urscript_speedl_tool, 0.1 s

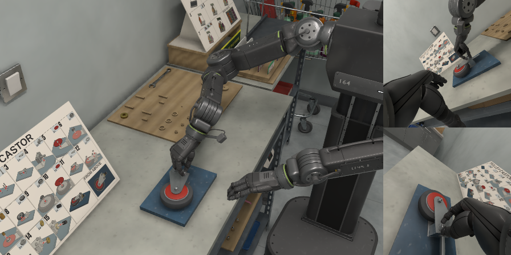R -24 867 910, 0 100 0, -81 0 -58, 0, tips 8 30 105, 18 48 105, 6 38 58, -9 34 52, -18 34 46. L 152 821 761, -29 96 3, 95 29 -11, 81, tips 13 10 103, 18 -89 104, 3 -90 105, -11 -90 102, -24 -88 86. Base. Camera 938, 0 61 79, 100 0 0

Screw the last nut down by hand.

speedl(in_tool([0.000, 0.000, 0.000, 0.00, 0.00, 0.00]), a=5) # right
rq_move(255) # right
set_thumb([0.000, 0.000, 0.000]) # right
set_index([0.000, 0.000, 0.000]) # right
set_middle([0.000, 0.000, 0.000]) # right
set_ring([0.000, 0.000, 0.000]) # right
set_little([0.000, 0.000, 0.000]) # right
speedl(in_tool([0.000, 0.000, 0.000, 0.00, 0.00, 0.00]), a=5) # left
rq_move(0) # left
set_thumb([0.000, 0.000, 0.000]) # left
set_index([0.000, 0.000, 0.000]) # left
set_middle([0.000, 0.000, 0.000]) # left
set_ring([0.000, 0.000, 0.000]) # left
set_little([0.000, 0.000, 0.000]) # left
set_base([0.000, 0.000, 0.00])
